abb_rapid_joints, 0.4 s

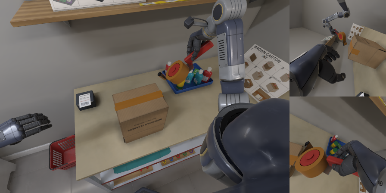R joints 63 64 -29 89 38 -108 8, 469 -492 475, -7 4 -100, 92 -39 -8, 16, tips 16 31 124, 22 63 126, 4 60 123, -12 57 121, -27 59 109. L joints 60 47 -61 71 119 -87 -115, 506 190 352, 41 -64 -65, 33 77 -55, 52, tips 15 -13 124, 21 -80 125, 4 -80 125, -13 -81 122, -28 -83 109. Torso joints 823. Base. Head -29 50. Camera 101 -35 830, 56 -32 -77, -49 -87 0
T_ROB_R: MoveAbsJ [62.7,64.3,-29.1,88.5,38.5,-108.5,8.0], vmax, fine, tool0;
T_ROB_R: g_MoveTo 16.1;
T_ROB_R: Set_thumb [16.1,30.5,124.2];
T_ROB_R: Set_index [21.9,63.0,125.7];
T_ROB_R: Set_middle [4.3,60.2,123.2];
T_ROB_R: Set_ring [-12.5,57.0,120.9];
T_ROB_R: Set_little [-26.7,59.2,108.8];
T_ROB_L: MoveAbsJ [59.8,47.1,-60.8,71.4,118.7,-87.3,-114.9], vmax, fine, tool0;
T_ROB_L: g_MoveTo 52.2;
T_ROB_L: Set_thumb [15.0,-13.1,124.3];
T_ROB_L: Set_index [20.7,-80.2,125.1];
T_ROB_L: Set_middle [4.2,-80.3,125.3];
T_ROB_L: Set_ring [-12.6,-80.7,121.7];
T_ROB_L: Set_little [-27.6,-83.0,108.9];
Set_torso [823.4];
Set_base [0.0,0.0,0.0];
Set_head [-29.3,49.8];

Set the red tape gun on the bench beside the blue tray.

T_ROB_R: MoveAbsJ [62.8,64.5,-28.7,87.7,39.0,-108.5,7.8], vmax, fine, tool0;
T_ROB_R: g_MoveTo 1.3;
T_ROB_R: Set_thumb [18.4,65.8,108.1];
T_ROB_R: Set_index [20.2,41.3,116.6];
T_ROB_R: Set_middle [4.8,52.7,120.3];
T_ROB_R: Set_ring [-11.5,52.2,119.0];
T_ROB_R: Set_little [-26.7,59.0,108.8];
T_ROB_L: MoveAbsJ [59.8,47.0,-60.9,71.9,118.5,-87.0,-114.7], vmax, fine, tool0;
T_ROB_L: g_MoveTo 52.3;
T_ROB_L: Set_thumb [15.1,-13.2,124.3];
T_ROB_L: Set_index [20.7,-80.3,125.1];
T_ROB_L: Set_middle [4.4,-80.8,124.9];
T_ROB_L: Set_ring [-12.5,-80.1,121.5];
T_ROB_L: Set_little [-28.0,-82.7,108.7];
Set_base [6.6,-68.1,-4.1];
